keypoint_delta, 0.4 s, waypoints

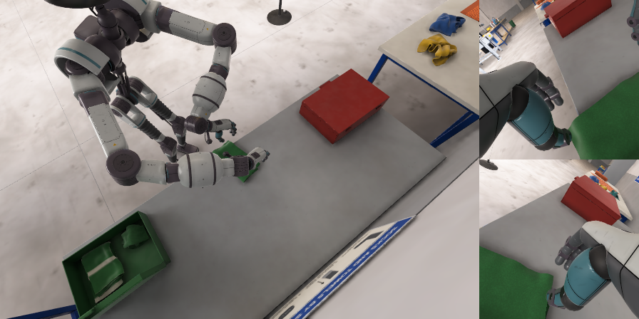R 12 1106 501, 3 100 8, 74 -7 67, 49, tips 22 23 153, 30 92 154, 6 92 155. L -148 1106 669, 9 100 2, -80 8 -60, 48, tips 21 -24 154, 30 -92 155, 6 -93 155. Base. Camera 1988, -6 90 42, 100 7 0

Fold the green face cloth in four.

R502445501496501498502500504t500500500i500500500m500501500 L501444501497501499504500504t500500500i500499500m500500500 B500500500
